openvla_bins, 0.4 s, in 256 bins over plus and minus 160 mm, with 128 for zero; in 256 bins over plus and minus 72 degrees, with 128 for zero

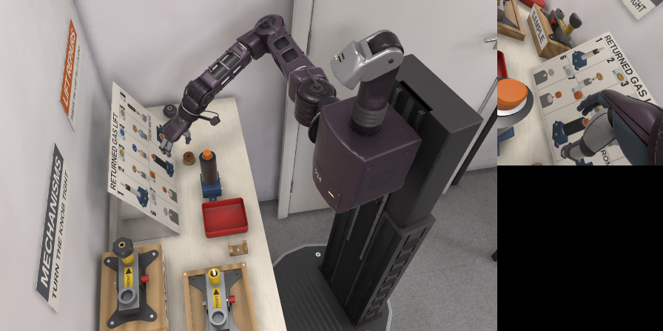R -215 -55 1366, -9 53 84, -77 50 -40, 59, tips 12 4 105, 20 75 106, 6 75 105, -8 34 55, -18 33 50. Base. Camera 1190, -1 -62 -78

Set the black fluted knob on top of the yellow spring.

110 83 186 131 144 150 188 128 128 128 128 128 128 128 128 128 128 128 128 128 128 128 128 128 128
